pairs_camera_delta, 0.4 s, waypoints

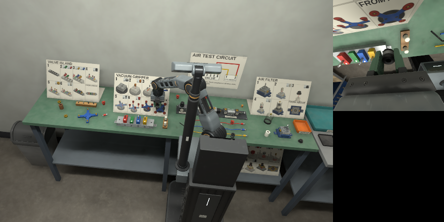R -65 -46 1763, -5 73 68, 100 7 0, 27. Base. Camera 1323, 5 -73 -68

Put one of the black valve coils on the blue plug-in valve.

position x=-139 y=+32 z=-43 rotation rx=-0.2 ry=+1.0 rz=+1.0 grip=-9 | base forward=+0 left=+0 turn_left=+0.0
